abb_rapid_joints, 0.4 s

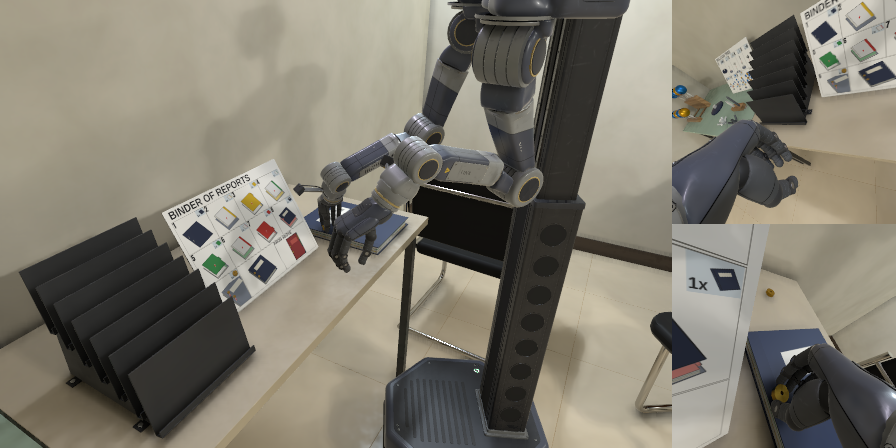R joints 16 22 -55 56 -17 -83 113, 462 -205 44, -1 0 -100, 27 -96 0, 18, tips 14 30 124, 21 64 125, 3 62 125, -13 59 122, -28 61 109. L joints 55 -20 -21 126 6 -72 -22, 343 302 241, 0 0 -100, -97 -26 0, 20, tips 15 -29 124, 21 -64 126, 4 -64 125, -12 -65 122, -28 -67 109. Torso joints 759. Base. Camera 296 1095 739, 9 -88 -47, -100 -10 -1
T_ROB_R: MoveAbsJ [16.0,21.7,-55.5,56.3,-16.8,-82.8,113.5], vmax, fine, tool0;
T_ROB_R: g_MoveTo 18.2;
T_ROB_R: Set_thumb [13.9,30.1,124.2];
T_ROB_R: Set_index [20.7,64.3,125.1];
T_ROB_R: Set_middle [3.5,62.3,124.5];
T_ROB_R: Set_ring [-12.8,59.5,121.7];
T_ROB_R: Set_little [-27.8,61.1,109.5];
T_ROB_L: MoveAbsJ [54.6,-20.3,-21.2,125.5,6.0,-71.9,-21.8], vmax, fine, tool0;
T_ROB_L: g_MoveTo 19.9;
T_ROB_L: Set_thumb [15.1,-29.4,124.2];
T_ROB_L: Set_index [21.0,-64.2,125.5];
T_ROB_L: Set_middle [4.1,-64.5,125.3];
T_ROB_L: Set_ring [-12.5,-65.0,121.7];
T_ROB_L: Set_little [-27.6,-67.2,109.2];
Set_torso [759.5];
Set_base [0.0,0.0,0.0];

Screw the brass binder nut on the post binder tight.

T_ROB_R: MoveAbsJ [30.0,15.1,-63.0,64.3,-24.7,-71.8,96.3], vmax, fine, tool0;
T_ROB_R: g_MoveTo 26.8;
T_ROB_R: Set_thumb [13.9,26.1,124.4];
T_ROB_R: Set_index [20.7,67.8,125.1];
T_ROB_R: Set_middle [3.4,68.2,124.7];
T_ROB_R: Set_ring [-12.8,64.9,121.7];
T_ROB_R: Set_little [-27.8,66.5,109.5];
T_ROB_L: MoveAbsJ [54.6,-20.4,-21.1,125.7,6.0,-71.9,-22.0], vmax, fine, tool0;
T_ROB_L: g_MoveTo 19.4;
T_ROB_L: Set_thumb [15.1,-29.8,124.4];
T_ROB_L: Set_index [21.0,-64.7,125.5];
T_ROB_L: Set_middle [4.1,-64.0,125.5];
T_ROB_L: Set_little [-27.6,-67.1,109.1];
Set_base [0.0,-0.1,0.0];
